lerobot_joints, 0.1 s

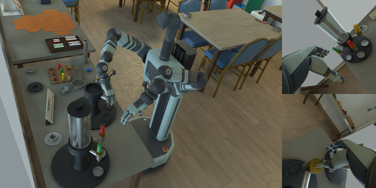R joints 123 8 65 82 28 -41 -83, 472 99 964, 0 0 -100, -9 100 0, 32, tips 13 22 104, 20 67 106, 6 67 105, -8 34 55. L joints 168 41 27 79 64 -34 -58, 502 402 1139, 0 -1 -100, -100 -6 0, 81, tips 13 10 103, 18 -89 104, 3 -89 105, -11 -90 102. Torso joints 624. Base. Camera 919 996 1939, -45 -60 -66, -87 47 16
{"right_j1.pos": 123.3, "right_j2.pos": 7.9, "right_j3.pos": 65.1, "right_j4.pos": 81.8, "right_j5.pos": 28.1, "right_j6.pos": -41.4, "right_j7.pos": -83.3, "right_grip.pos": 40, "right_thumb_x.pos": 13.4, "right_thumb_y.pos": 22.0, "right_thumb_z.pos": 103.7, "right_index_x.pos": 20.2, "right_index_y.pos": 66.7, "right_index_z.pos": 105.5, "right_middle_x.pos": 5.7, "right_middle_y.pos": 66.8, "right_middle_z.pos": 105.4, "right_ring_x.pos": -8.3, "right_ring_y.pos": 34.1, "right_ring_z.pos": 55.1, "left_j1.pos": 168.4, "left_j2.pos": 40.9, "left_j3.pos": 26.8, "left_j4.pos": 79.4, "left_j5.pos": 63.9, "left_j6.pos": -33.9, "left_j7.pos": -58.0, "left_grip.pos": 100, "left_thumb_x.pos": 12.6, "left_thumb_y.pos": 10.3, "left_thumb_z.pos": 103.3, "left_index_x.pos": 17.7, "left_index_y.pos": -89.0, "left_index_z.pos": 104.3, "left_middle_x.pos": 3.4, "left_middle_y.pos": -89.5, "left_middle_z.pos": 105.3, "left_ring_x.pos": -10.6, "left_ring_y.pos": -90.1, "left_ring_z.pos": 102.1, "t1.pos": 624.3, "forward.pos": 0.0, "left.pos": 0.0, "turn_left.pos": 0.0}

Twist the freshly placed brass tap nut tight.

{"right_j1.pos": 124.5, "right_j2.pos": 11.5, "right_j3.pos": 62.5, "right_j4.pos": 84.3, "right_j5.pos": 26.2, "right_j6.pos": -46.9, "right_j7.pos": -90.2, "right_grip.pos": 50, "right_thumb_x.pos": 8.4, "right_thumb_y.pos": 13.0, "right_thumb_z.pos": 103.7, "right_index_x.pos": 20.2, "right_index_y.pos": 67.2, "right_index_z.pos": 105.5, "right_middle_x.pos": 5.7, "right_middle_y.pos": 66.9, "right_middle_z.pos": 105.3, "right_ring_x.pos": -8.0, "right_ring_y.pos": 33.5, "right_ring_z.pos": 54.7, "left_j1.pos": 168.9, "left_j2.pos": 41.0, "left_j3.pos": 26.9, "left_j4.pos": 79.8, "left_j5.pos": 64.1, "left_j6.pos": -33.8, "left_j7.pos": -57.8, "left_grip.pos": 100, "left_thumb_x.pos": 12.6, "left_thumb_y.pos": 10.3, "left_thumb_z.pos": 103.3, "left_index_x.pos": 17.8, "left_index_y.pos": -89.0, "left_index_z.pos": 104.3, "left_middle_x.pos": 3.4, "left_middle_y.pos": -89.5, "left_middle_z.pos": 105.3, "left_ring_x.pos": -10.6, "left_ring_y.pos": -90.1, "left_ring_z.pos": 102.1, "t1.pos": 624.1, "forward.pos": 0.2, "left.pos": 0.0, "turn_left.pos": 0.0}
